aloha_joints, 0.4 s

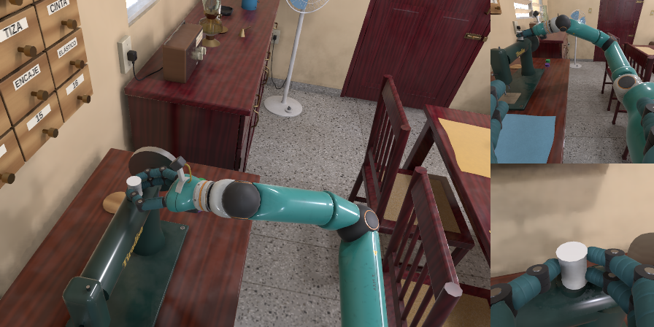R joints 102 120 -35 107 -111 50 -42, 642 -479 248, 95 -18 -27, -19 -98 0, 22, tips 0 -19 145, 12 21 146, -12 20 146. L joints 96 65 18 124 -54 72 -87, 371 107 273, 0 -99 -15, -100 0 -2, 126, tips 0 75 145, 12 -74 147, -12 -74 147. Torso joints 154. Camera 396 41 803, 4 -77 -64, -98 -15 11
[1.667, 1.131, 0.317, 2.171, -0.935, 1.259, -1.515, 1.00, 0.000, 0.075, 0.145, 0.012, -0.074, 0.147, -0.012, -0.074, 0.147, 1.778, 2.101, -0.608, 1.866, -1.930, 0.874, -0.737, 0.18, 0.000, -0.019, 0.145, 0.012, 0.021, 0.146, -0.012, 0.020, 0.146, 0.154]

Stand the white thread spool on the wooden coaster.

[1.667, 1.131, 0.316, 2.171, -0.935, 1.259, -1.516, 1.00, 0.000, 0.075, 0.145, 0.012, -0.074, 0.147, -0.012, -0.074, 0.147, 1.808, 1.991, -0.455, 1.768, -1.903, 1.048, -0.873, 0.06, 0.000, -0.009, 0.141, 0.012, 0.013, 0.145, -0.012, 0.012, 0.144, 0.154]
